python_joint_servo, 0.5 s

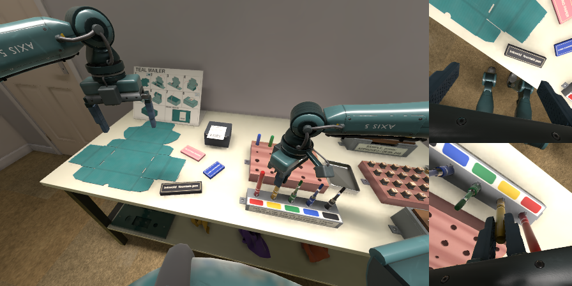R joints 112 64 -119 126 -87 78 35, 362 -263 128, 0 -1 -100, -40 92 -1, 13. L joints 108 30 -92 83 -75 99 -126, 506 139 280, 0 0 -100, 0 -100 0, 110. Torso joints 335. Base. Camera 113 -16 513, 76 -14 -64, -19 -98 0
right.servo_j([1.963, 1.125, -2.071, 2.194, -1.521, 1.364, 0.609])
right.gripper.move(0.013)
left.servo_j([1.885, 0.520, -1.600, 1.441, -1.316, 1.731, -2.204])
left.gripper.move(0.110)
torso.move(0.335)
base.move(0.000, 0.000, 0.000)

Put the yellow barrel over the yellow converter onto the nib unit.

right.servo_j([1.956, 1.116, -2.068, 2.192, -1.528, 1.368, 1.656])
right.gripper.move(0.000)
left.servo_j([1.886, 0.519, -1.599, 1.439, -1.315, 1.732, -2.204])
